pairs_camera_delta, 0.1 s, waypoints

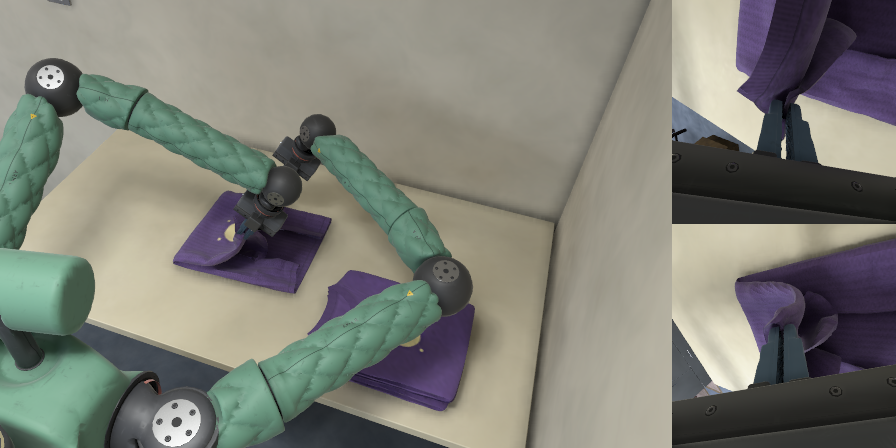R -146 -121 1572, -49 48 73, 80 58 16, 3. L -221 20 1427, -50 49 72, 80 58 16, 6. Base. Camera 1192, 3 -71 -71

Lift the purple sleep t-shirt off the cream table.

R: position x=+30 y=+32 z=+16 rotation rx=+0.1 ry=+0.1 rz=-0.1 grip=-3 | L: position x=+29 y=+32 z=+15 rotation rx=-0.6 ry=+1.9 rz=-1.8 grip=-1 | base forward=+0 left=+0 turn_left=+0.0
